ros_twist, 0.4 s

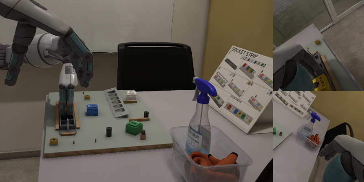R 613 -323 315, 0 0 -100, 100 0 0, 119, tips 21 -14 152, 30 130 154, 6 130 155. L 657 161 58, -2 -1 -100, 1 100 -1, 41, tips 21 -27 153, 34 -88 155, 9 -88 155. Base. Camera 638 -946 487, 24 92 -31, 97 -24 5

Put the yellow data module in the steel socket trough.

right_twist: {linear: {x: 0.000, y: 0.000, z: 0.000}, angular: {x: 0.00, y: 0.00, z: 0.00}}
right_gripper: {position: 0.119}
right_thumb: {thumb_x: 0.000, thumb_y: 0.000, thumb_z: 0.000}
right_index: {index_x: 0.000, index_y: 0.000, index_z: 0.000}
right_middle: {middle_x: 0.000, middle_y: 0.000, middle_z: 0.000}
left_twist: {linear: {x: -0.001, y: 0.001, z: 0.009}, angular: {x: 0.00, y: 0.00, z: 0.00}}
left_gripper: {position: 0.053}
left_thumb: {thumb_x: 0.001, thumb_y: 0.021, thumb_z: 0.000}
left_index: {index_x: 0.000, index_y: -0.021, index_z: 0.000}
left_middle: {middle_x: 0.000, middle_y: -0.023, middle_z: 0.000}
cmd_vel: {linear: {x: 0.000, y: 0.000}, angular: {z: 0.000}}
